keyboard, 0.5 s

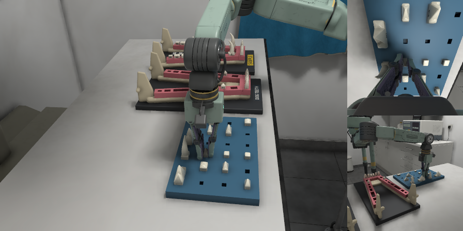R 43 498 654, 0 100 0, 98 0 -19, 12. Camera 538, -4 52 85, 100 7 0

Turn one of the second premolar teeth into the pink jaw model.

> d2 r54 w10 q2 x4
